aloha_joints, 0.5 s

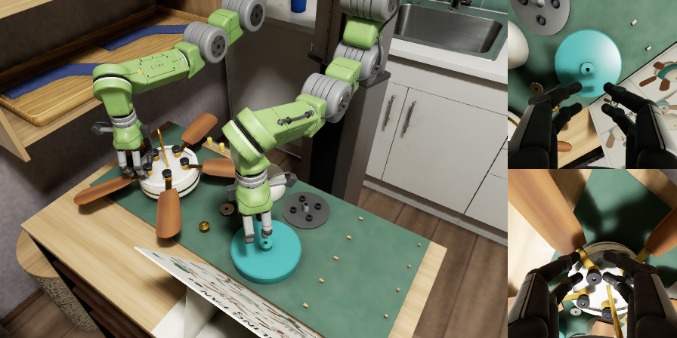R joints -18 42 26 33 135 127 -78, 644 -19 109, -1 0 -100, -64 -77 0, 33, tips 19 -25 147, 18 24 146, -18 24 147, -18 -23 146. L joints 18 3 70 40 119 149 -13, 534 349 139, 0 0 -100, 40 92 0, 31, tips 19 23 146, 18 -23 147, -18 -24 147, -18 23 146. Torso joints 743. Base. Camera 812 759 786, -41 -59 -69, -81 59 -3
[0.321, 0.057, 1.214, 0.703, 2.075, 2.600, -0.228, 0.24, 0.019, 0.023, 0.146, 0.018, -0.023, 0.147, -0.018, -0.024, 0.147, -0.018, 0.023, 0.146, -0.306, 0.741, 0.458, 0.568, 2.360, 2.213, -1.360, 0.26, 0.019, -0.025, 0.147, 0.018, 0.024, 0.146, -0.018, 0.024, 0.147, -0.018, -0.023, 0.146, 0.743, 0.000, 0.000, 0.000]

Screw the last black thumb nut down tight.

[0.321, 0.056, 1.215, 0.703, 2.075, 2.601, -0.228, 0.25, 0.019, 0.024, 0.147, 0.018, -0.023, 0.147, -0.018, -0.023, 0.147, -0.018, 0.023, 0.146, -0.335, 0.784, 0.520, 0.388, 2.433, 2.091, -2.364, 0.23, 0.019, -0.021, 0.147, 0.018, 0.022, 0.146, -0.018, 0.021, 0.147, -0.018, -0.020, 0.147, 0.743, 0.000, 0.000, 0.000]
